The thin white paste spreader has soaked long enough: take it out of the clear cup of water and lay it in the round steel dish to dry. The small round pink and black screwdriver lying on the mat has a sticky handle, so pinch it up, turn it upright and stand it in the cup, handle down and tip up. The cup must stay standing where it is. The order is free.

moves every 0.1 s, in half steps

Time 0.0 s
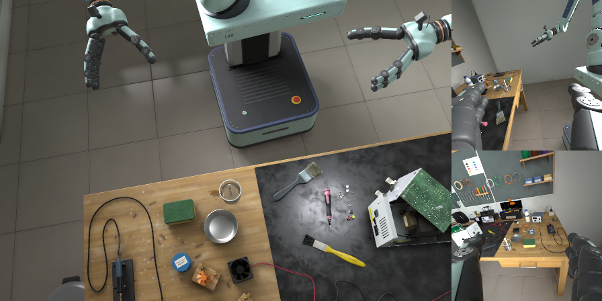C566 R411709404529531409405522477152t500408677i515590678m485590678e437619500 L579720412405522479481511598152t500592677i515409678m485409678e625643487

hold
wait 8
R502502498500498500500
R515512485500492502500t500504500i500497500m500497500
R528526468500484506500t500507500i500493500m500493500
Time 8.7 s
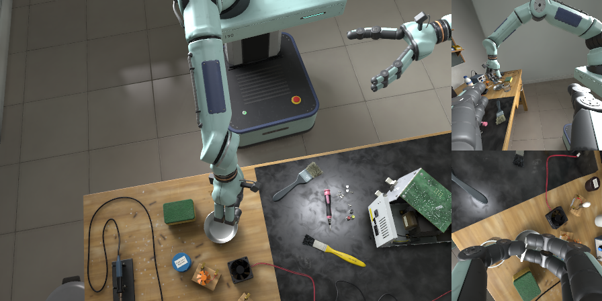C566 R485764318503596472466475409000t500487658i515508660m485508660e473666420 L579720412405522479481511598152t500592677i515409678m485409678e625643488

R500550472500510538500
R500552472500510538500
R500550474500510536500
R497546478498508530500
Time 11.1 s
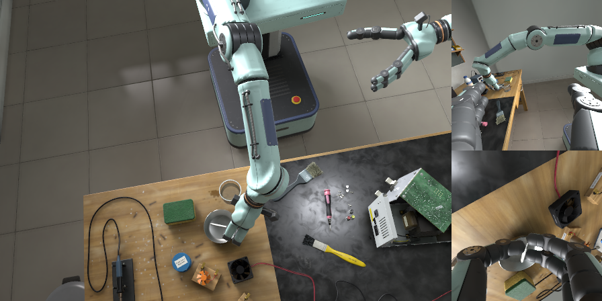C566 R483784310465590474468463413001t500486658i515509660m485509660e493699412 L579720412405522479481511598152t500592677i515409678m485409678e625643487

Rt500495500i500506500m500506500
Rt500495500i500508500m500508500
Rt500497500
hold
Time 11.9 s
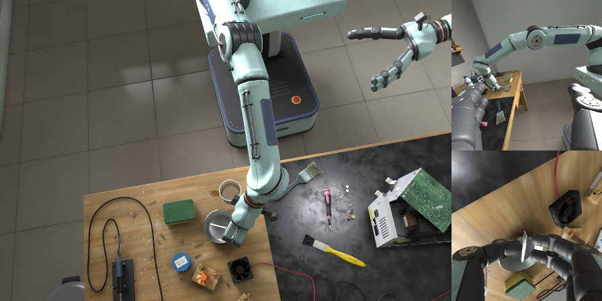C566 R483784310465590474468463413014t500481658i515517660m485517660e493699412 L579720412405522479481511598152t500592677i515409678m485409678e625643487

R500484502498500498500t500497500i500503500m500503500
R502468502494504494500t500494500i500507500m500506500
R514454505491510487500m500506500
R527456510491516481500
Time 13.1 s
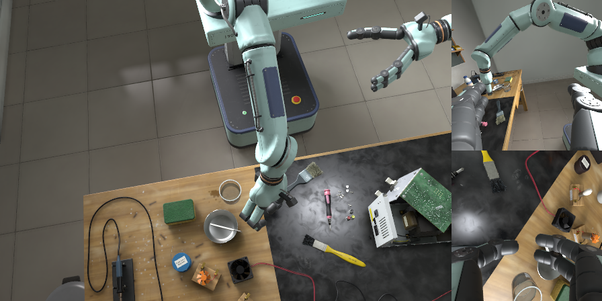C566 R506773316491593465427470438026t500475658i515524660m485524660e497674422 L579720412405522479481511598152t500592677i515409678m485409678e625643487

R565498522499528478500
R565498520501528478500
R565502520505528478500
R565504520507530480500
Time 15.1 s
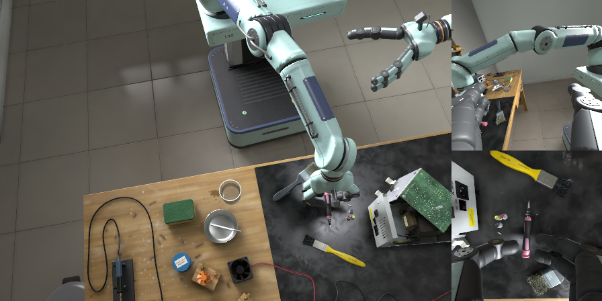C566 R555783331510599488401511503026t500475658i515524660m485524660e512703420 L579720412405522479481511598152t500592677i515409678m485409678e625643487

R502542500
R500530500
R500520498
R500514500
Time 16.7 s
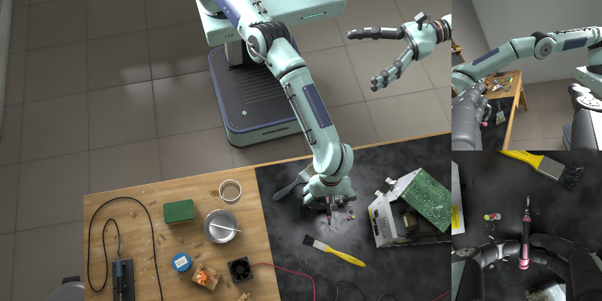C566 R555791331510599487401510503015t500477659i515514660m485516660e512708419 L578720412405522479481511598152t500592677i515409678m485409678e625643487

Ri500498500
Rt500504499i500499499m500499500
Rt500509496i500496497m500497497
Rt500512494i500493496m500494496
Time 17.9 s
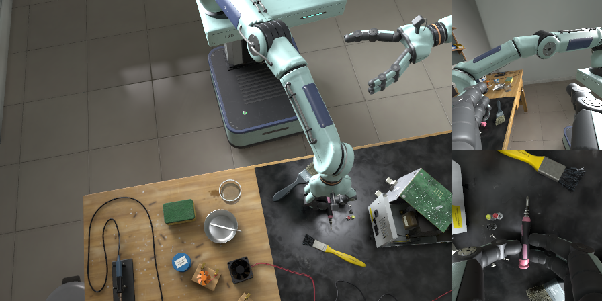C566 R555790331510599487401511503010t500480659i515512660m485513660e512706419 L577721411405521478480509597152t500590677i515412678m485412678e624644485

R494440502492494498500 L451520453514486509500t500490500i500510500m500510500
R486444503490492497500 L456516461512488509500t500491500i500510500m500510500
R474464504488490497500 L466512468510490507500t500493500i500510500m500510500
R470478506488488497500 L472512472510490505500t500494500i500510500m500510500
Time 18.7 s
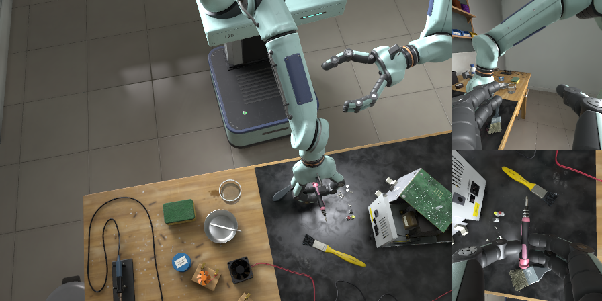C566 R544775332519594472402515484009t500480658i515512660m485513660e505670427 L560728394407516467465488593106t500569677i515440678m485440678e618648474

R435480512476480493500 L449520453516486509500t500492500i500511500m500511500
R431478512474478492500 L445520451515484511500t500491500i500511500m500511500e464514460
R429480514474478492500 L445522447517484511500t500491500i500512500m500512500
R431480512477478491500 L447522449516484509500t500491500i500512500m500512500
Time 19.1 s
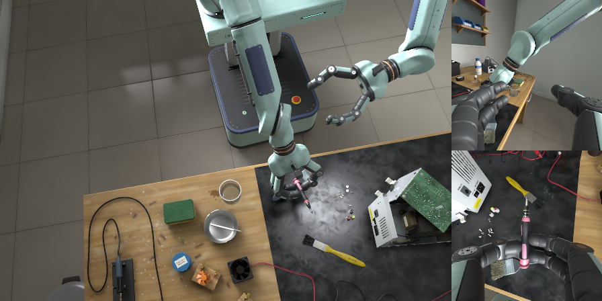C566 R530771335529586459407515466009t500480658i515512660m485513660e485656429 L548732383410513459457474587083t500558677i515453678m485453678e611652465

R441482511480480493500 L453518455514486509500t500491500i500512500m500512500
R450484507482484493500 L460514462512486509500t500491500i500512500m500512500
R457488508484486493500 L466514466512488507500t500490500i500512500m500512500
R458488506484486495500 L468514468510490505500t500490500i500506500m500506500
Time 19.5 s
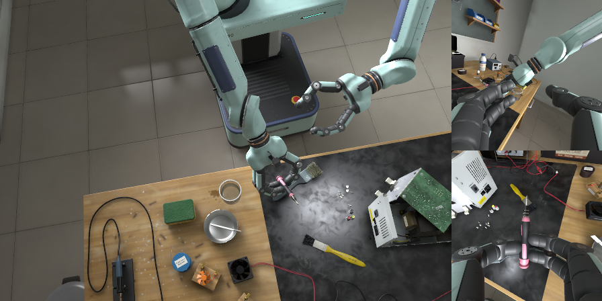C566 R520767337539578451413514453009t500480658i515512660m485513660e460653428 L539736374413512452451464579057t500547677i515467678m485467678e605655459

R460488506484486495500 L468512470510490505500t500489500i500506500m500506500
R462488506484486493500 L470510472510490507500t500489500i500505500m500505500
R460488506486486493500 L470512472510490507500t500488500m500504500
R460488506486486495500 L468512470508490506500t500497499i500502499m500502499
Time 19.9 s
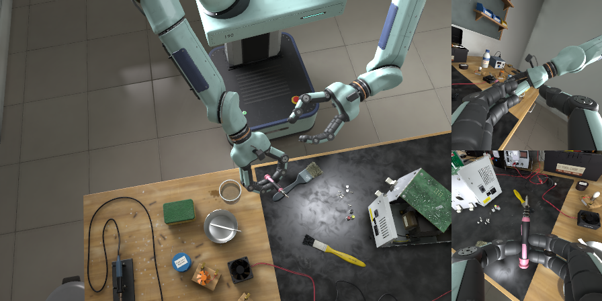C566 R511765338546571447419510443009t500480658i515512660m485513660e440657429 L533739368416512448448456573037t500533677i515474678m485474678e600658455

R461488508486486495500 L468512470508490506500t500491497i500507498m500507498
R462490506486488493500 L470512470510492505500t500497500i500500499m500501500
R460490506486488493500 L468510470510492505500t500496500i500502500m500502500
R458488506484486493500 L468512470510490507500t500492498i500505499m500505499
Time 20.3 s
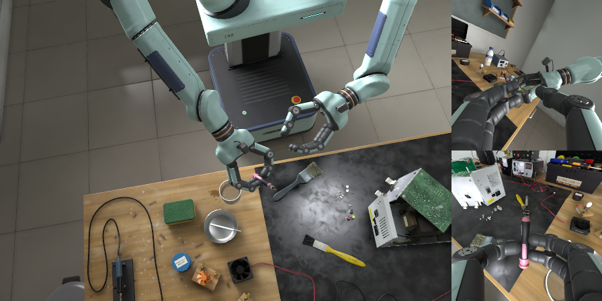C566 R503762339553564445425506435009t500480658i515512660m485513660e421663432 L526741361418513443446449567029t500528676i515477677m485477678e594660452

R459488508484484493500 L466512470510490507500t500499500i500498501m500498500
R459490508484486493500 L460516462512488507500
R460488506484486493500 L451518453516486509500m500495501
R470492502488490495500 L453520455516486509500
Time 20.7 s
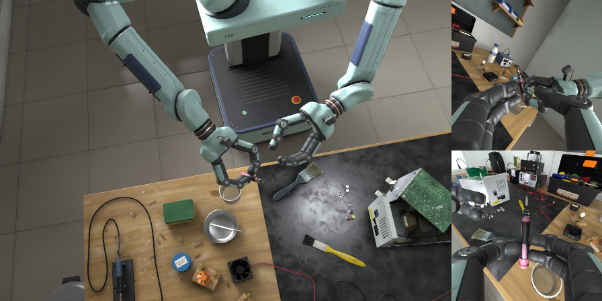C566 R495759341561555444432501427009t500480658i515512660m485513660e402675438 L517745353422513438444440557028t500526676i515475678m485476678e587664447

R486496501 L460516464512488509500
L477510477508490504500
hold
L498498500500498500500
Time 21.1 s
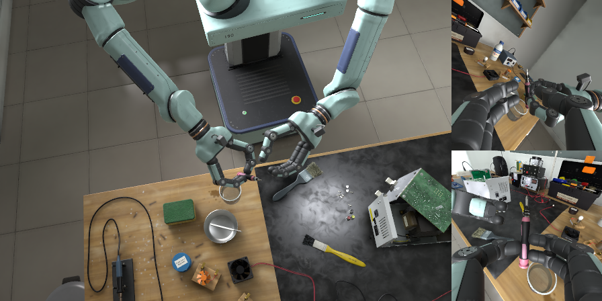C566 R493758341563553444433500425009t500480658i515512660m485513660e399677439 L511747348426515434443435550029t500526676i515475678m485475678e581667445

hold
L502500500
hold
L500500500i500501500
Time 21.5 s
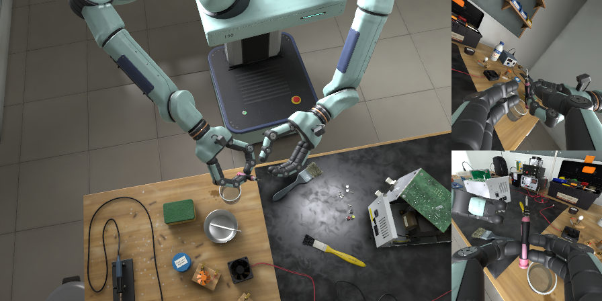C566 R493758341563553444433500425009t500480658i515512660m485513660e399678439 L511747348426514434443435550029t500526676i515475678m485475678e581667445

R500500500 L494502494m500501500
Ri500489494 L485504485498500500500t500496499i500504499m500504499
L473506476t500499500i500501500m500502500
L468508468498498500500t500497499i500503499m500502499
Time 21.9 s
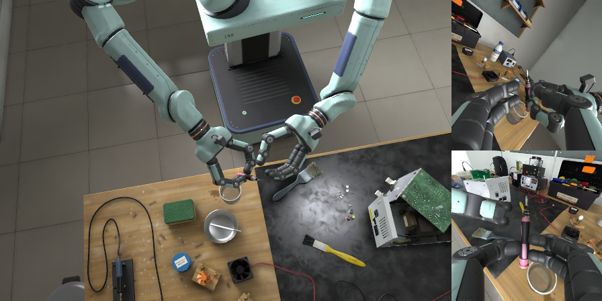C566 R493759341563553444433500425009t500480658i515512660m485513660e399678439 L508748345426514434443435550025t500525676i515477678m485477677e579670444

L468506468496498500500t500501501i500499501m500499501
L471506474
L479502481t500501501m500499501
L487500485
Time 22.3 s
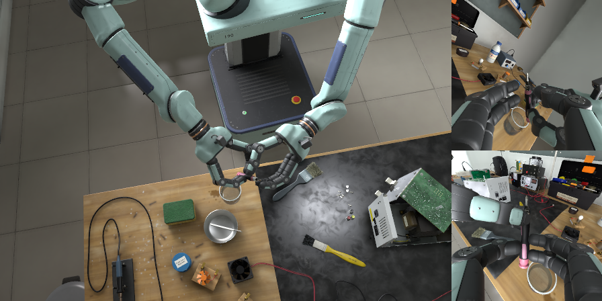C566 R493759341563553444433500426009t500480658i515512660m485513660e399678439 L502749339426513434443436551027t500525677i515476679m485476678e574674441

L492502494
hold
L500500500
hold
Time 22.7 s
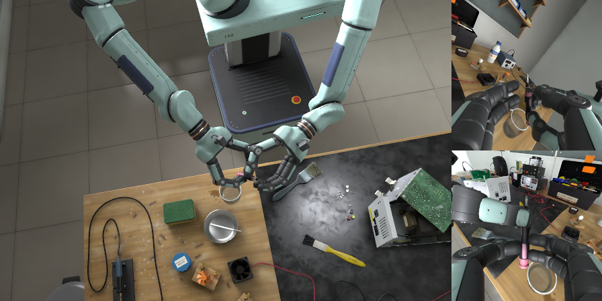C566 R493759341563553444433500425009t500480658i515512660m485513660e399678439 L501749338427513433443436551027t500525677i515476679m485476678e574675441

hold
Lt500497500i500504500m500503500
Lt500495500i500506500m500506500
Lt500495500i500506500
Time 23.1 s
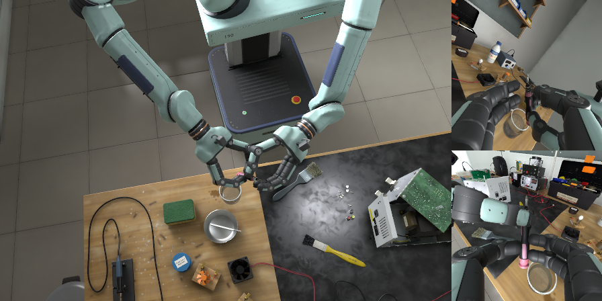C566 R493759341563553444433500425009t500480658i515512660m485513660e399678439 L501749338427513433443436551022t500523677i515479679m485478678e574675441

Lt500495500i500506500m500506500
Lt500498500i500506500m500506500
Lt500500499i500506500m500506500
Lt500501500i500507500m500506500
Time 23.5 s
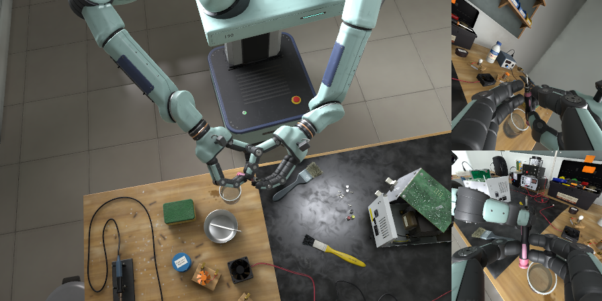C566 R493759341563553444433500425009t500480658i515512661m485513660e399678439 L501749338427513433443436551012t500520677i515486679m485485679e574675441

Li500507499m500501499
Rt500510496i500489493 Lt500498500i500502499m500503499
Lt500490496i500505497m500507497
Lt500484493i500509495m500512495
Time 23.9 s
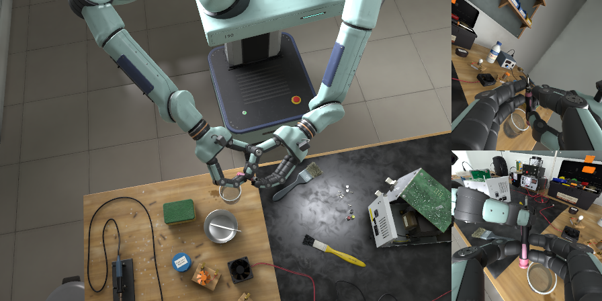C566 R493759341563553444433500425009t500480659i515511661m485513660e399678439 L501749338427513433443436551010t500520677i515490678m485486678e574675441

Lt500482492i500512494m500514494
hold
Li500511495m500514494
hold
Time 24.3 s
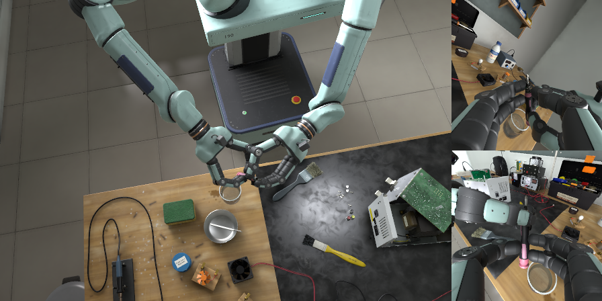C566 R493759341563553444433500425009t500480659i515511661m485513660e399678439 L501749338427513433443436551007t500519676i515491677m485487678e574675441

hold
Rt500506497i500493495m500494497
Rt500501499i500498499m500499499
Rt500499500i500501500m500501500
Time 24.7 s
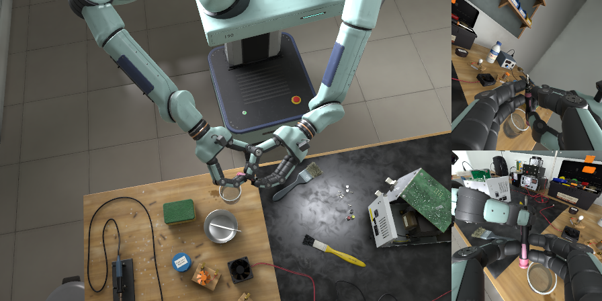C566 R493759341563553444433500425010t500480659i515511661m485513660e399678439 L501749338427513433443436551007t500519676i515491677m485487678e574675441

hold
Rt500499500i500502500m500501500
R500500500i500502500
Rt500496500i500504500m500504500
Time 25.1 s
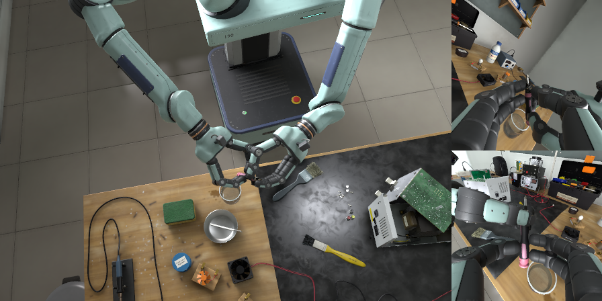C566 R493759341563553444433500425013t500478659i515513661m485515660e399678439 L501749338427513433443436551007t500519676i515491677m485487678e574675441

Rt500492501i500510500m500508500
Rt500490500i500512500m500510500
Rt500496499 L500498500
Rt500501499
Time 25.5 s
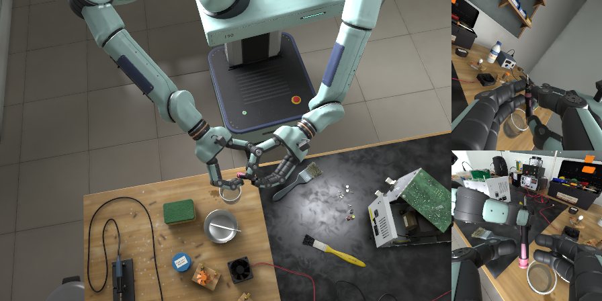C566 R493759341563553444433500425030t500470659i515523661m485523660e399678439 L501749338427513433443436551007t500519676i515491677m485487678e574675441

hold
Rt500503500
Ri500500499
R498496504t500501500
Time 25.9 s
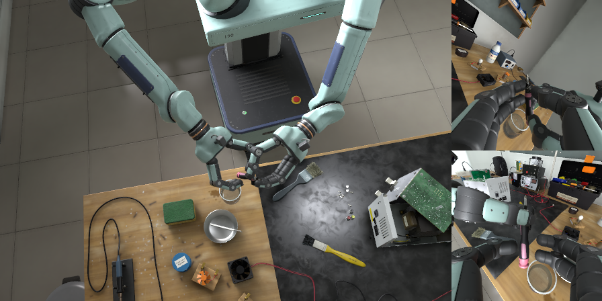C566 R493759341563553444433500425030t500473658i515526661m485525660e399678439 L501749338427513433443436551007t500519676i515491677m485487678e574675441

R487486511
R473474520 L498500502498500498500
R456464531 L490502501494498492500
R436464536 L482502503489498485500
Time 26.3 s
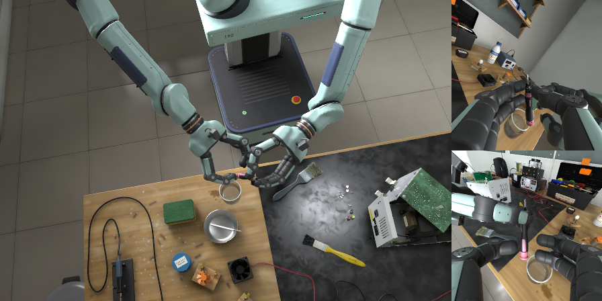C566 R489755344563553444433500426029t500473658i515525660m485525660e395674446 L501749338427513433442437552007t500519676i515491677m485487678e572675441

R418472539 L472502504483498477500e455486507
R404478538 L468506504478496473500e447486509
R400480536498498498500 L466506504478494471500
R406482535 L468506502478494471500
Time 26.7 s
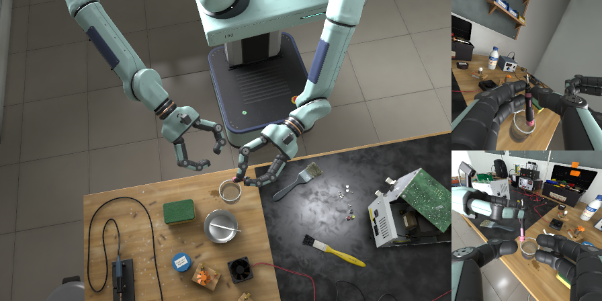C566 R468748354563553443433500426030t500473658i515526660m485525660e383674462 L494751339432516429430458558007t500519676i515491677m485487678e563672443

R420486529 L468504502478496471500i500510496
R443490523 L468506504478496471500
R471496510 L468508504478494471500
R492498502 L468506504480494473500
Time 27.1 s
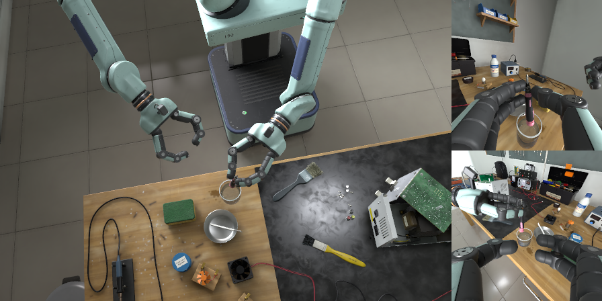C566 R455746359563553443434500425030t500473658i515526660m485525660e377676473 L487752339437518424422485561007t500519676i515491677m485487678e550671445

L472504502483496477500
L480504503487496483500
L490502501492498492500
hold
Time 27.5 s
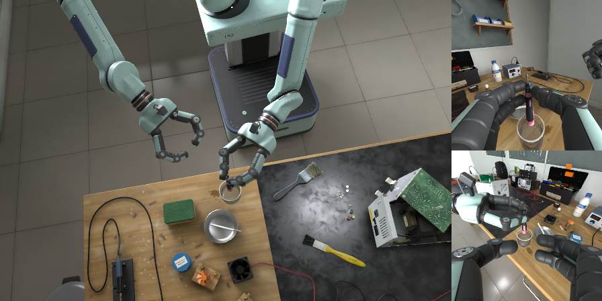C566 R455746359564553444434500425030t500473658i515526660m485525660e377676473 L483753340441518421420501560007t500519676i515491677m485487678e541671448

hold
hold
L500516500
L500536500
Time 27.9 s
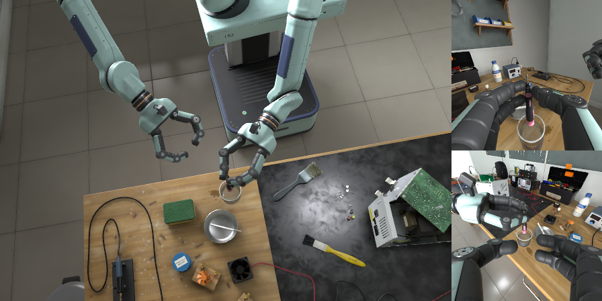C566 R455746359564553443434500425030t500473658i515526660m485525660e377676473 L483754340441518421420501560007t500519676i515491677m485487678e541672448

L498554498502500498500
L496558498
L498552500
L500542500
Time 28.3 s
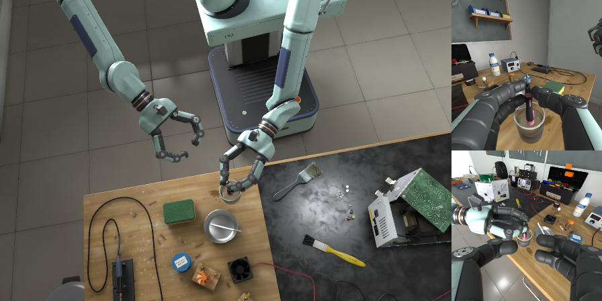C566 R455746359564553443434500425030t500473658i515526660m485525660e377676473 L482766339441519421420501560007t500519676i515491677m485487678e539681445

L502526500
L502518502500500498500
L500508500
hold
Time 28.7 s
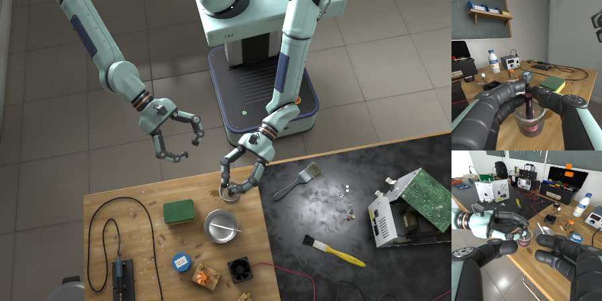C566 R455746359564553444434500425030t500473658i515526660m485525660e377676473 L483770339442519421420502560007t500519676i515491677m485487678e538684444

hold
hold
Lt500491497i500505498m500507497
Lt500499500i500501500m500501500
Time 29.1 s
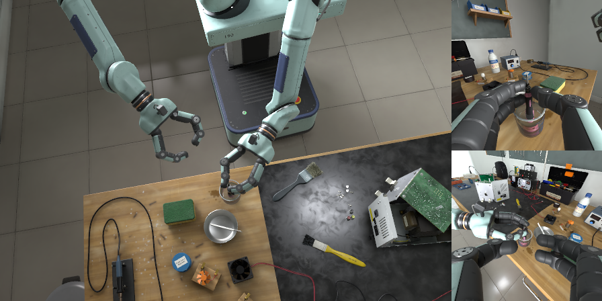C566 R455746359564553444434500425030t500473658i515526660m485525660e377676473 L482770339442519421420502560008t500519676i515491677m485487678e538684444

Lt500501500i500499500m500499500
hold
Lt500500499i500499499m500499499
Lt500501500i500499500m500499500
